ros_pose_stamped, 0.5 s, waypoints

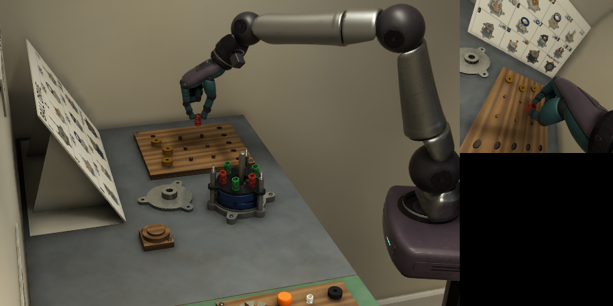R 610 -102 91, 0 0 -100, 99 11 0, 4, tips 15 33 124, 16 59 126, 7 44 64, -10 41 58, -21 41 52. Base. Camera 454 1466 844, 4 -88 -48, -100 -6 3
pose: {position: {x: 0.6102, y: -0.1021, z: 0.0914}, orientation: {x: 0.666, y: 0.746, z: -0.002, w: 0.002}}
gripper: {position: 0.0041}
thumb: {thumb_x: 0.0151, thumb_y: 0.0325, thumb_z: 0.1245}
index: {index_x: 0.0156, index_y: 0.0587, index_z: 0.1263}
middle: {middle_x: 0.0068, middle_y: 0.0445, middle_z: 0.0643}
ring: {ring_x: -0.0103, ring_y: 0.0412, ring_z: 0.0582}
little: {little_x: -0.0214, little_y: 0.0409, little_z: 0.0523}
base: {forward: 0.0000, left: 0.0000, turn_left: 0.000}

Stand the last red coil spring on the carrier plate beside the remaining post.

pose: {position: {x: 0.5409, y: 0.0060, z: 0.1412}, orientation: {x: 0.738, y: 0.674, z: 0.001, w: 0.003}}
gripper: {position: 0.0000}
thumb: {thumb_x: 0.0161, thumb_y: 0.0411, thumb_z: 0.1223}
index: {index_x: 0.0169, index_y: 0.0500, index_z: 0.1237}
middle: {middle_x: 0.0067, middle_y: 0.0444, middle_z: 0.0639}
ring: {ring_x: -0.0105, ring_y: 0.0414, ring_z: 0.0582}
little: {little_x: -0.0211, little_y: 0.0409, little_z: 0.0519}
